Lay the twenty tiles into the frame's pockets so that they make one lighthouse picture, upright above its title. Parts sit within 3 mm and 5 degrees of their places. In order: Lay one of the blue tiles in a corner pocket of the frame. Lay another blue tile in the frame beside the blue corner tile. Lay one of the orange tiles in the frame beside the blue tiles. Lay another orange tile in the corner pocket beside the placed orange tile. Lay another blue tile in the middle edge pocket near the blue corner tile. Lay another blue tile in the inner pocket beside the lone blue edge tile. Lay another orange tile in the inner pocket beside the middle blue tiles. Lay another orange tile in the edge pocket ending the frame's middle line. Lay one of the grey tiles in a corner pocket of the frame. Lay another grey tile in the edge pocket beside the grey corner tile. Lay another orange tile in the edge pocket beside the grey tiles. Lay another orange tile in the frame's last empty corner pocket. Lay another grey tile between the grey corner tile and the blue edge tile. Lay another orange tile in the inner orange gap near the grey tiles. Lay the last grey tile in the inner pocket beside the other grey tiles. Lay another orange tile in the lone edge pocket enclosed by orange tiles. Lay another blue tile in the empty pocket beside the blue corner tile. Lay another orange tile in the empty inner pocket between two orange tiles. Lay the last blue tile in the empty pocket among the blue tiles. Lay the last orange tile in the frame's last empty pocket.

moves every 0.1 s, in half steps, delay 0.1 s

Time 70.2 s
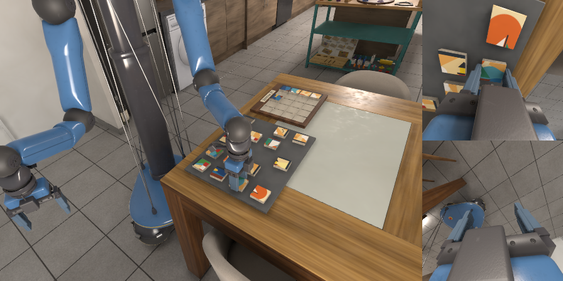C540 R371655358500600500413500451094e377622434 L513672396500600500444500417049e489613472

L522464541
L537468566
L548482588500502500500
L557492605
L561498613
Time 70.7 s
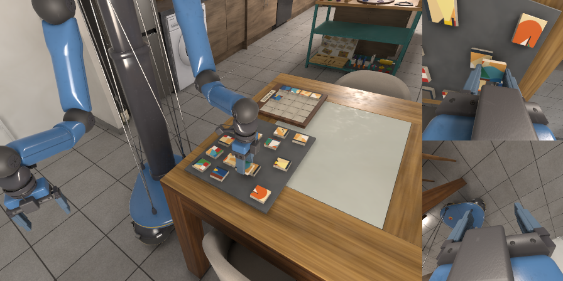C540 R371655358500600500413500451094e377622434 L520664410500600499443499418049e489619483

L563500615502502500500
L563502615
L563502615
L563500615
L563500615
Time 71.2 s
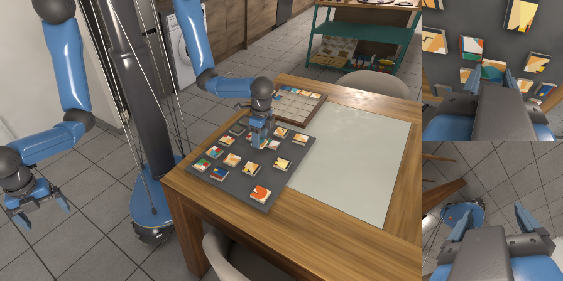C540 R371655358500600500413500451094e377622434 L538664441500600499442499418049e489625502

L565500615502502500500
L565500615
L565502617
L563502617
L563500615502502498500
